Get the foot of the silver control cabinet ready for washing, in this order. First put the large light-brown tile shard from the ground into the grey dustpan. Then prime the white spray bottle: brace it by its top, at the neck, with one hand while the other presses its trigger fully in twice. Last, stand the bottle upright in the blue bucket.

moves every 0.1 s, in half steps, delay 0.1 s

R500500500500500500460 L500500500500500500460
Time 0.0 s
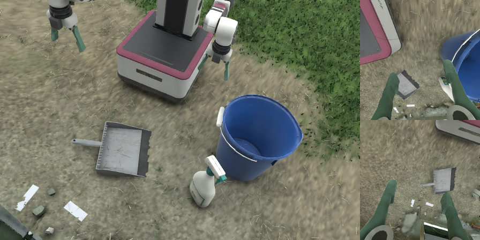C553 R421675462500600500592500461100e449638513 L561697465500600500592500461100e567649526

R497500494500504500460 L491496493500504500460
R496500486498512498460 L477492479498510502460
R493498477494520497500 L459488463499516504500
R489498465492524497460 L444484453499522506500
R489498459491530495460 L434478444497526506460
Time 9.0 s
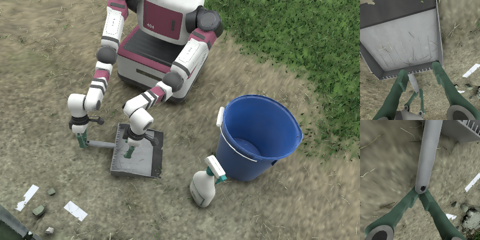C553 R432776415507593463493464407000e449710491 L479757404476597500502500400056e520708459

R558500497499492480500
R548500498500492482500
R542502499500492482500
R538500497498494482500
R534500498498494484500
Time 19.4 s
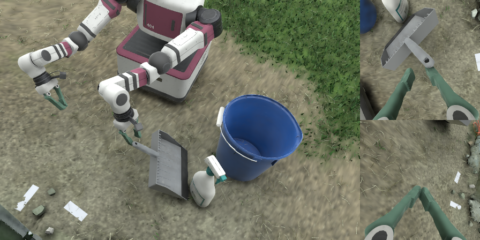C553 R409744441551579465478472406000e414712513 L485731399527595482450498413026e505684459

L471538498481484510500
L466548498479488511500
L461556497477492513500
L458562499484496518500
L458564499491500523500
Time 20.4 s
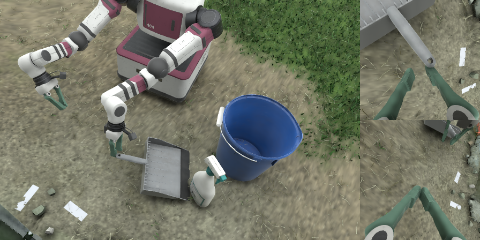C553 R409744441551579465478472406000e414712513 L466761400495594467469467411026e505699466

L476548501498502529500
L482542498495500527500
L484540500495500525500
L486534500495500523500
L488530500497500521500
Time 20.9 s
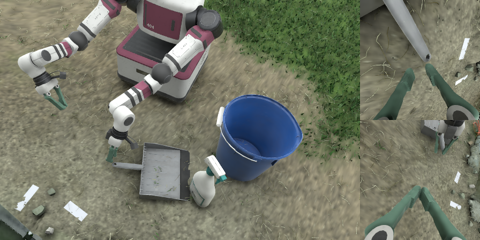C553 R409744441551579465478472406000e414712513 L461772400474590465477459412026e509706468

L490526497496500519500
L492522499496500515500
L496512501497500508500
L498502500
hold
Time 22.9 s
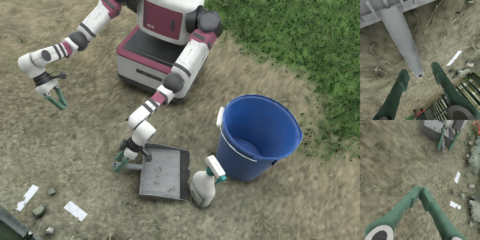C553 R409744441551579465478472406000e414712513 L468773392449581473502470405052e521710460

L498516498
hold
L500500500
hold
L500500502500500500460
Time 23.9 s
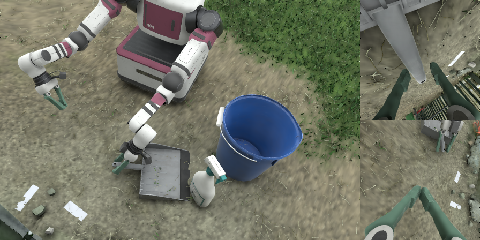C553 R409744442551579465478472406000e414712513 L468775392447580473502470405038e520708459

L500498500500500500462
hold
hold
hold
R502498500500500498540 L500498500500500502500
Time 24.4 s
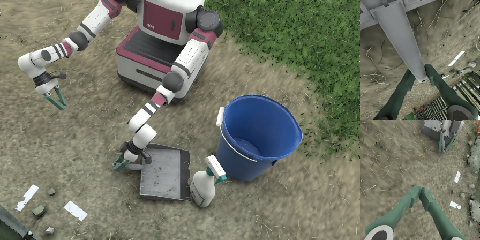C553 R409744441551579465478472406000e414712513 L468775392447581474502470405022e521708459

R512494498499502492540 L500480500499500508500
R526488497498502486540 L500458500498500516500
R539482493499504478540 L500436502497502525500
R549476492498504472540 L501420504498504531500
R557472491498504468540 L501410506498504533500
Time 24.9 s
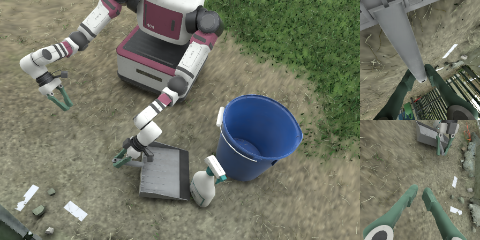C553 R417740440562569463472475407021e414713514 L468762392434571474506471404021e529719463

R559472490497506464500 L501408508500504534500
R559472490497506464500 L503410508500504534500
R561472490497506464500 L503412508500504534500
R563470486495506464500 L503414510502504534500
R562470482495506464500 L503416510502504534500
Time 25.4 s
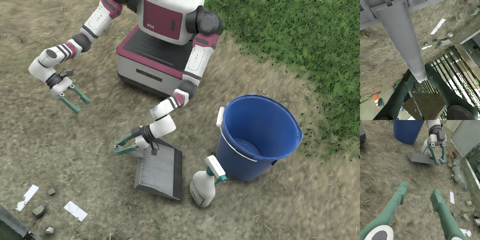C553 R433733437577547458460484410052e416717516 L469739394416549477512475404021e538723464

R567470471497504464500 L503422510502504534500
R574472460497504464500 L504426512502504534500
R576474448498506468500 L505432511502504534500
R575476440498506470500 L507438511502504534500
R574478434496506472500 L508442513504504534500
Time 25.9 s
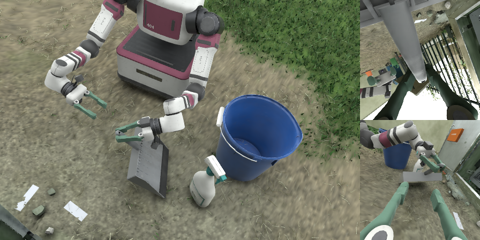C553 R454725424586516452452497412052e428721509 L471717398403517481516483403021e549725463

R572480432497506474500 L508448515506504533500
R566482435497504478500 L508458513504504532500
R559484442497504480500 L506466513504504528500
R547488456500504484500 L505474509505502522500
R532492470501502490500 L505482507504502516500
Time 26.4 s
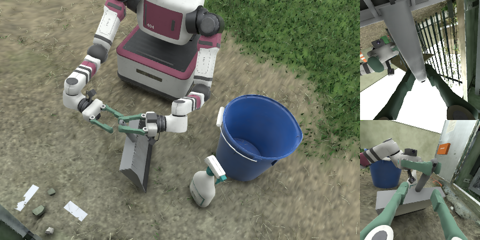C553 R472720408586496449449506414052e439714496 L473706401402490484516494402021e555727464

R514496484499502496500 L502492504501502508500
L500498502
hold
R500500500
R502500498
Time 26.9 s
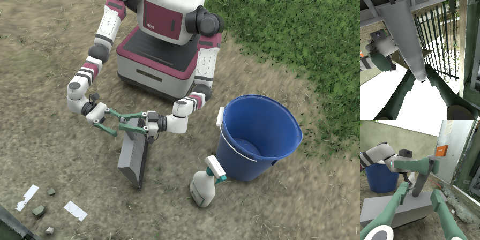C553 R474720406585494448449507414052e440712494 L473705402402486485516495401021e555727464

R511498493 L500498502501502504500
R521496487500500502500 L499496504501504510500
R528496482501500504500 L501494504502506514500
R534498480501500504500 L501494504502508514500
R530498482 L501496504502506514500
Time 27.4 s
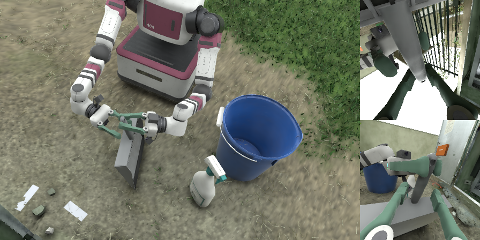C553 R479719403586496448449506414052e442709492 L473705403403479488512498401021e556726464

R521498487 L501496504502504512500
R511500493
hold
hold
R498500500500500502460
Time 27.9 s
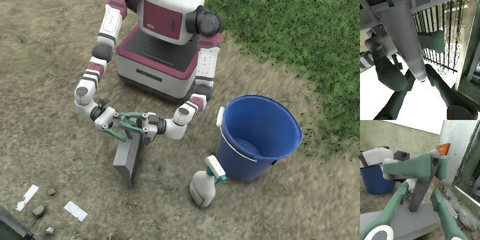C553 R483719400586496448449506414052e445705488 L473704403404473491510499401021e556726463

R498500500500500500460
R500500500500500500460
R500498500500500500460
R500498500500500500460
R500500500500500500464
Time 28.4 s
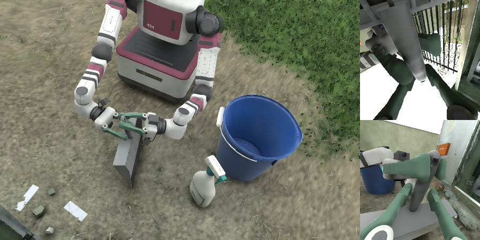C553 R483719400586497449449506414030e445705488 L473704403404473491510499401021e556725463

hold
hold
L502500504
hold
hold
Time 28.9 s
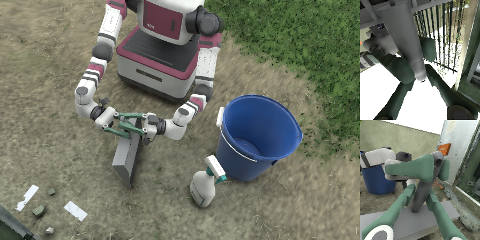C553 R483719401586497449450506414022e445705488 L473704403404473491509499400021e556725462

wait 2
L502500504500500500521
R493502495 L500502502499502494500
R493502493498504500500 L500502502498506486500
R495502493498506502500 L500504500499510478500
R495502493500506502500 L498504498498512472500
R497502494500506500500 L498504496498512470500
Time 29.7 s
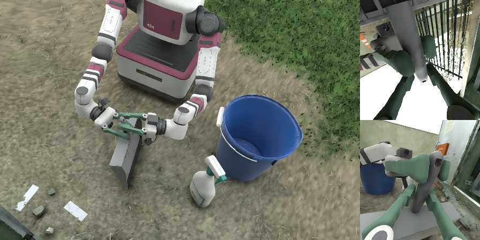C553 R482719399585497447447506415021e445705488 L472705403401487498502498400036e555721458

R497502494500506500500 L495506495498514468500
R497502494500506500500 L495506495498514466500
R497500494498506502500 L498504496498512466500
R497500494498506502500 L499504496498512466500
R497502494 L499506496498512466500
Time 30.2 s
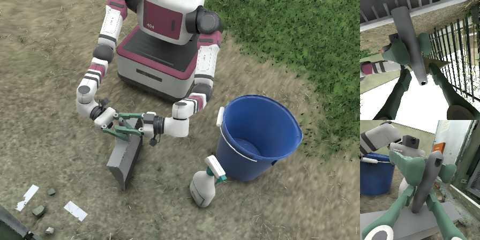C553 R482719398582497443443506418021e445708490 L471706402402515510490497401042e552714452

R497502494500504500500 L500504498497510464500
R498502496500504500500 L500504498497510464500
R499502496500504500500 L501504496498510466500
L501504496496510466500
L502504498493510465500
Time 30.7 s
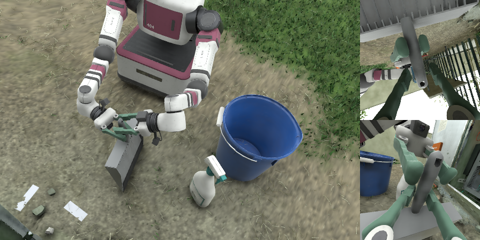C553 R481719397580496440440506420021e446709490 L472707401413546519479499402042e544702445

R498502500 L500504500493510465500
L502504498492508467500
L504504498492508467500
L504502499492510467500
L502502502492510467500
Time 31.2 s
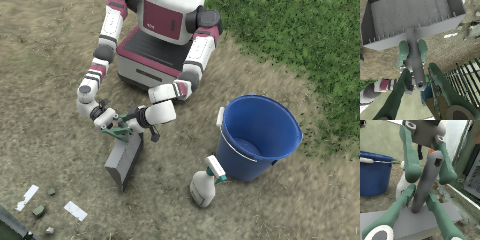C553 R481719397580496440440506420021e446709490 L472708400437575521469501405042e531686443

L504502499489508465500
L504502499487508465500
L504502499486510468500
L504502498486510468500
L504502498484508470500
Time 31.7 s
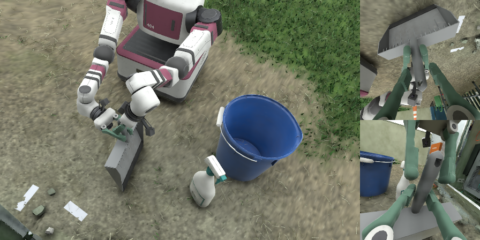C553 R481719397580496440440506420021e446709490 L474709400466593516461501408042e518671446

L504500498480508470500
L504500498480508472500
L502498498483506476500
L502502498486504484500
L500500500491504489500
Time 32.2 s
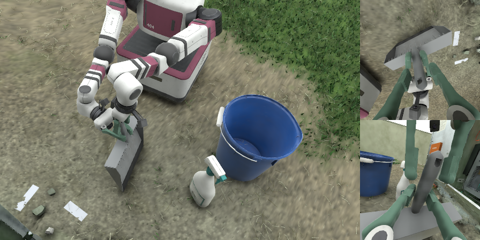C553 R481719397580496440440506420021e446709490 L474708400489599501454495411042e510667452

L502502500495502493500
L500500500
hold
hold
L500500500500508500492
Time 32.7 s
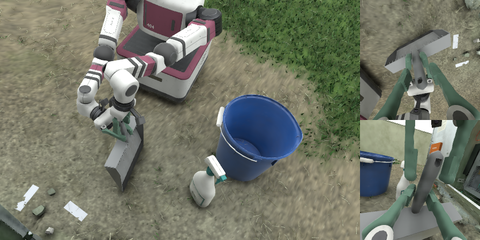C553 R481719397580496440440506420021e446709490 L475709400492600499453495412042e509667452

L502500500500516500500
L502502500498520500500
L502502500498524500500
L502502502498522500500
L502500502500516500500
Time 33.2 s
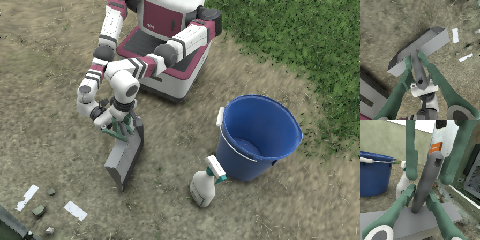C553 R481719397580496440440506420021e446709490 L475709400491600498438493422034e510669452

L502502500500508500500
hold
hold
L500502500500500500466
hold
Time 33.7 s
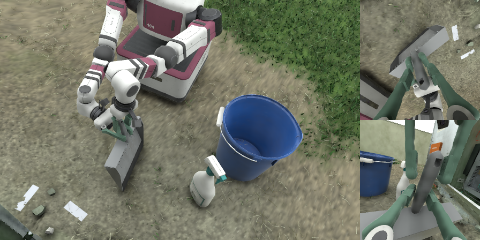C553 R481719397580496440440506420021e446709490 L475709400491600499435493424034e510670452

hold
hold
hold
hold
hold
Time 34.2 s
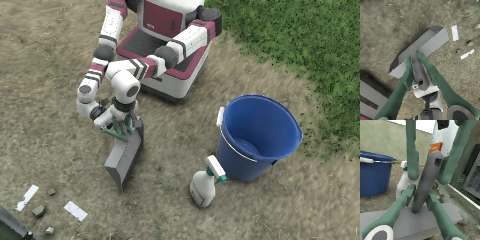C553 R481719397580496440440506420021e446709490 L475709399491600498435493424029e510670452

hold
hold
hold
L500500502500494500500
L500500502500488498500
L500500500500482498500
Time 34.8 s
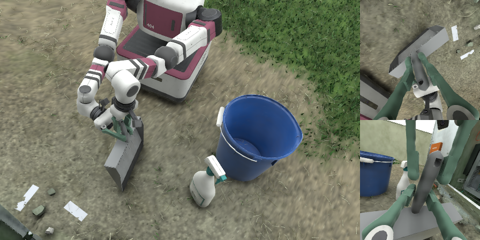C553 R481719397580496440441506420021e446709490 L475709400491600498437493423028e510671452

L500500500500476500500
L500500500500472500500
L500498498498472500500
L498498498498474500500
L498498498498478500500
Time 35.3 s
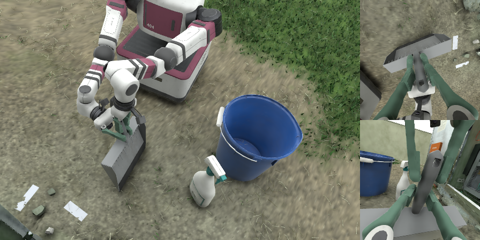C553 R481719397580496440440506420019e446709490 L475709400493600496458493410022e509672452

L498498498500482500500
R502500498500502502500 L500498498500486500500
L500498498498492500500
hold
hold
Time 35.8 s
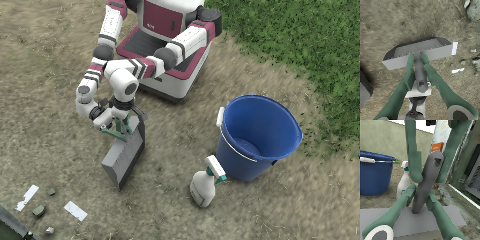C553 R481719397581497441442506419019e445708490 L475709400494600496467494406021e509673452

R502502498500504500529
hold
hold
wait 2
R501498496
hold
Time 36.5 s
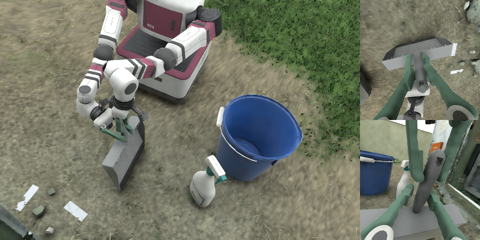C553 R481719397580497440441506420033e446709490 L475709400494600495469493405021e509673453

hold
R496500502
R482500514
R465500527
R447502539498500502500
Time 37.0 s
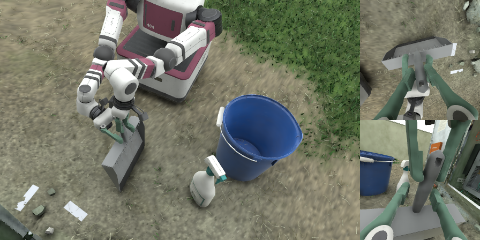C553 R478719399580497440440506420048e444713494 L475709400494600495468493405021e509673453

R439502546495498507500 L499498496
R458500534488494516500 L504492483495498505500
R484498516483490524500 L510484470491496507500
R495496509481488529500 L514480456487494510500
R497496506482488531500 L515476446483492512500
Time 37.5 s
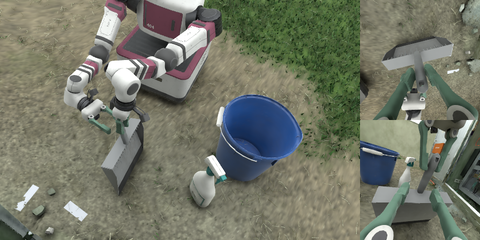C553 R468720407582502443443492418048e438717499 L476708396491599491470489405021e510672451

R499498504480488531500 L521470443481488512500
R497498504480488529500 L523468443481488510500
R497498504481488529500 L525470444481486507500
R497498504481488529500 L524472449480484505500
R497498504480488529500 L522476455482484504500
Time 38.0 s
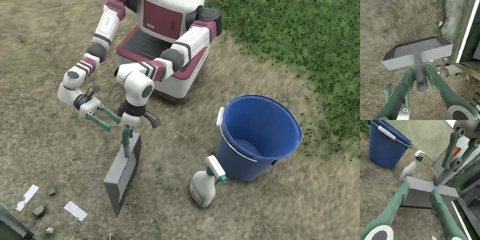C553 R467719408586518452461460417048e437711495 L483700379483594471484469406021e516668447

R497498504480488529500 L521482459482484502500
R496498502481490529500 L519486459480482503500
R496498502481490529500 L517492460480482503500
R496498502481488529500 L517494461480484501500
R496498502481488529500 L515496462480486501500
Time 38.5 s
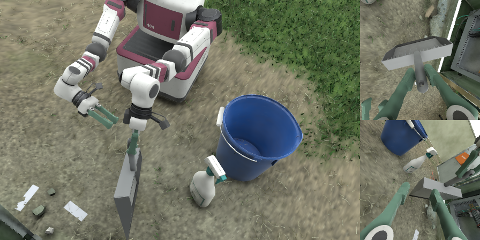C553 R466719409583533456485437424048e437709493 L488696367487587453500452412021e517669447

R496498502481488529500 L513498462480488501500
R494500503480488529500 L513502462478488501500
R494498501480486529500 L514504464478488501500
R494500501481486529500 L514504466478488499500
R494498501481488529500 L516504466476490499500
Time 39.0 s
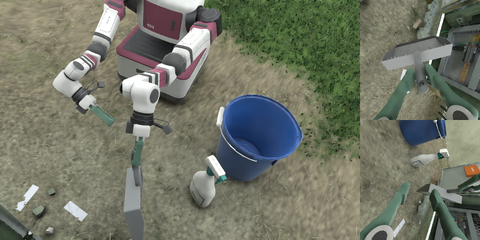C553 R464719410578547458510425435048e438707491 L491697358493577436509437423021e518672447

R494498501481488529500 L516508466476490499500
R494498501481488529500 L518510467476490499500
R492498501481488529500 L519510471476492499500
R492498501481488529500 L523514473476492499500
R494498499481486529500 L527514472475492497500
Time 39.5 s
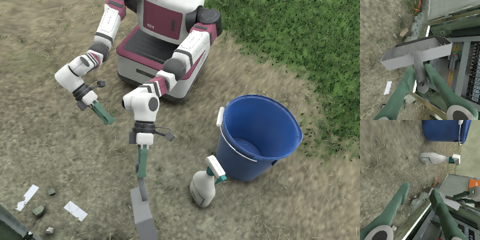C553 R462718410568560457539421452048e441706490 L496699349500560420515421441021e519680447

R494498499481486529500 L531514474475494497500
R492496499481488529500 L535514475476494499500
R492496499481488529500 L541516477476496499500
R492498499481488529500 L543516476476498499500
R492498499481486529500 L540514479478502499500
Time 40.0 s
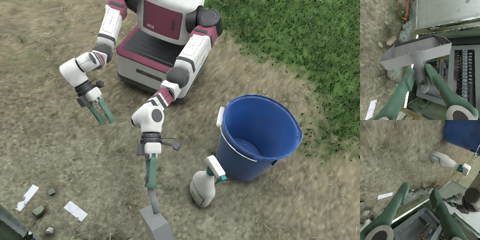C553 R460718410554570453567431474048e446707489 L506704340506538408517408464021e526692447

R492496499481486527500 L532512482482504498500
R492496499483488526500 L526510485484504500500
R494496501485490524500 L519508492488504502500
R496496501488492518500 L510504497
R496498499492494513500 L502498500498500498500
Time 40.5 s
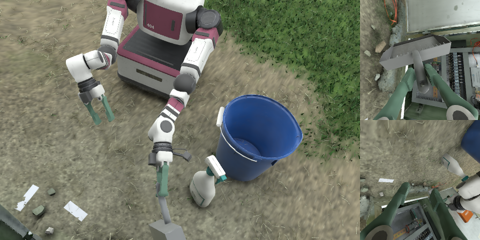C553 R458717410542574447584447493048e450709490 L514708336503524403517404476021e532697446

hold
hold
hold
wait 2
L500494502496500501500
hold
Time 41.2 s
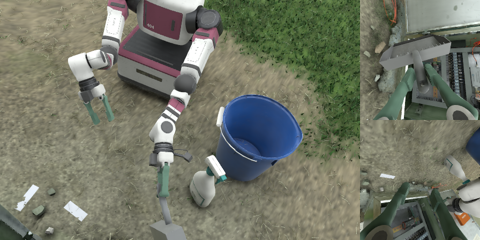C553 R458717410540574446587450496048e450709490 L514708336503524403516404477021e532697446

hold
hold
L504516503499500504500
L507536505497500510500
L509552507498500514500
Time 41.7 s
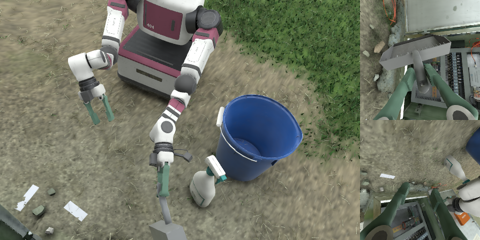C553 R458717410540574446587450496048e450709490 L514709337503524403518404477021e532698446

L509552509498498516500
L511546509500498514500
L511536507498500512500
L513526504497500508500
L513520504497500504500
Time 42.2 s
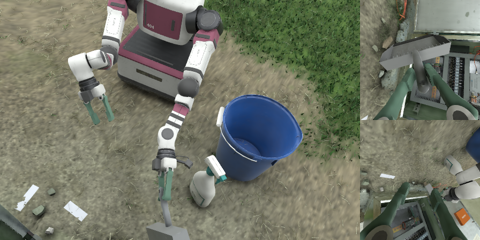C553 R458717410540574446587450496048e450709490 L516722338500523403531408478021e536703448

L511514507497498504500
L511510509499496504500
L509502509499494504500
L507498511499492504500
L505494511498490502500
